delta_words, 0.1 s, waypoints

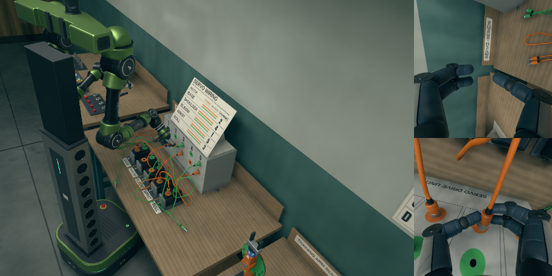R -100 1225 1544, 31 95 11, -75 17 63, 9, tips 0 -10 126, 12 18 128, -12 16 131. L -407 1036 1875, 85 44 29, -39 89 -22, 30, tips 0 24 130, 12 -23 130, -12 -23 131. Base. Camera 1359, 7 59 81, 99 -11 0

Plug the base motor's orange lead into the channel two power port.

R down 12 away 1 tipaway 0 close 9t500511494i500491497m500485492 L away 1 tipnear 1 open 1t500500500i500499500m500500500 B500500500
